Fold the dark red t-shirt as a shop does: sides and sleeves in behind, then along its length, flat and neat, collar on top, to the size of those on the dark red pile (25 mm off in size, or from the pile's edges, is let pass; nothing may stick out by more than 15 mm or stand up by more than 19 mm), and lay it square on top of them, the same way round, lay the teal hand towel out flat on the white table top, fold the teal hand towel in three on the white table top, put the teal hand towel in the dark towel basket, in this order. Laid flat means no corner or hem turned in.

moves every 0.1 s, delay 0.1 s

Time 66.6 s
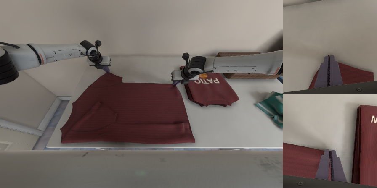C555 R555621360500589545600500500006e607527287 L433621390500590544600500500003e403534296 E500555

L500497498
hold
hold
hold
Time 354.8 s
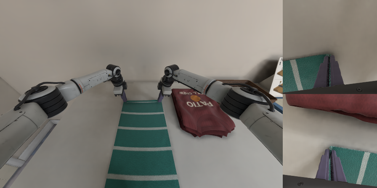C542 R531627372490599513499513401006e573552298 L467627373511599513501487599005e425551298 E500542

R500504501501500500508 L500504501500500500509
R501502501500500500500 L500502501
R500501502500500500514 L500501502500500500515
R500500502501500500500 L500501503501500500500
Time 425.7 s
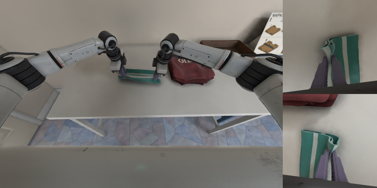C556 R520614361490597521493521402009e584547299 L470614366512597519508479598012e410546298 E500556

R500481504505500500500 L500481503505500498500
R500479503507500501500 L500479503506499498500
R500478502507499501500 L500477502507499499500
R500476501507498500500 L500476500507500499500
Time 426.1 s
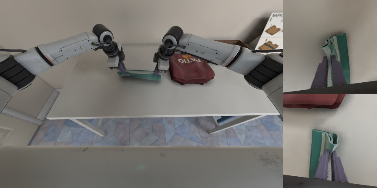C556 R520605363489595530493529405009e587543298 L469605367515595528507471595012e406543296 E500556

R501475502508498500500 L499475500507500498500
R500474501508499501500 L500474499507499498500
R500473501507499501500 L500474498507499499500
R500474500507499500500 L500474498507499499500
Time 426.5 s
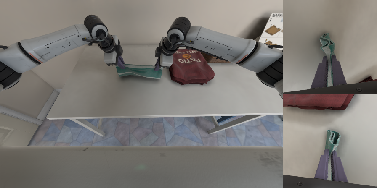C556 R520594363487591540495540408009e591539297 L469594367516591539505460592012e400540294 E500556

R501475500507498500500 L500474497507500498500
R501474498507498500500 L500475495507499499500
R501475495506498500500 L501475492506499499500
R502475491506498500500 L502475488505499499500e491487495
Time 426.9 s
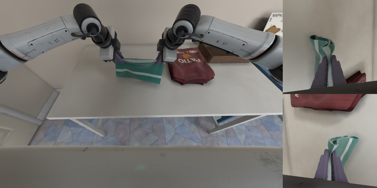C556 R520582363486586549497549413009e595535295 L470583365518586548503451587012e396536292 E500556

R503475487506498500500e513489493 L502475484505499500500e492487495
R503475483506499500500e514489492 L503475481506499500500
R504475480506499500500e514491491 L504475478506499499500
R504475478506498500500e514489490 L503475476506499499500
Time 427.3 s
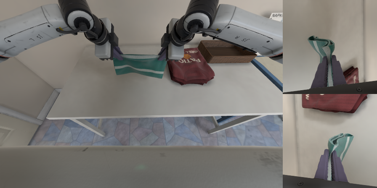C556 R521572356484581556499557418009e600531293 L471572357518581556501443582012e392532290 E500556

R504477479505498500500e512490491 L504476476505499500500
R503486487 L502486485503499500500
L501496496
R500500501500500500500
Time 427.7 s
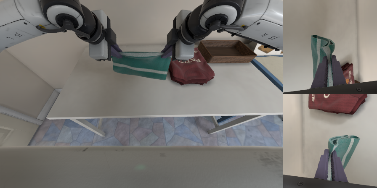C556 R523563349483578561500562421009e605527289 L472563349517577561500438579011e390528288 E500556

hold
hold
R500500500
hold
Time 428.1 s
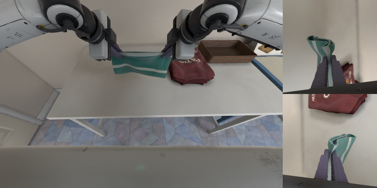C556 R523563349483578560500561421009e605527289 L472564349517578561500439579011e390528288 E500556

hold
hold
hold
hold
